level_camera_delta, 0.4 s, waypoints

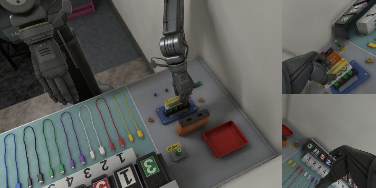R -200 395 281, 0 100 0, 39 0 -92, 81, tips 13 -10 103, 18 89 104, 3 90 105, -11 90 102, -24 88 86. L 101 662 385, 0 100 0, -40 0 92, 13, tips 13 -27 104, 20 -52 105, 5 -53 105, -8 -34 50, -18 -33 44. Base. Camera 774, -5 85 52, 100 6 0

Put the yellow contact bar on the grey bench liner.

R500500500500500500500 L500474499500500500487t502483494i499509497m500509496r500499499l500499499 B500500500
